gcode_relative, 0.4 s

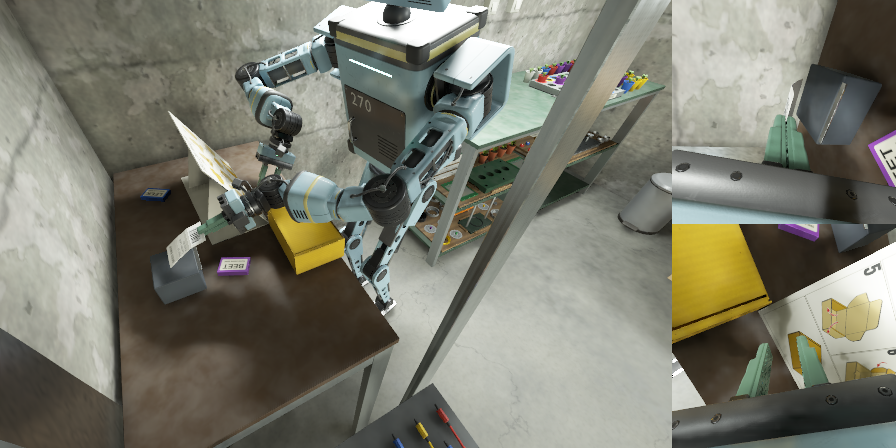R 421 -125 119, 52 9 -85, 83 -29 48, 30. L 665 5 158, 95 -15 -26, -26 4 -97, 0. Base. Camera 741 646 719, -45 -57 -69, -79 61 2

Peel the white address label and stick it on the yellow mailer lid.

T2 G91 G1 X0.0 Y0.0 Z0.0 A0.0 B0.0 C0.0 S0.2
M100 (base) -42.6 -19.3 7.9
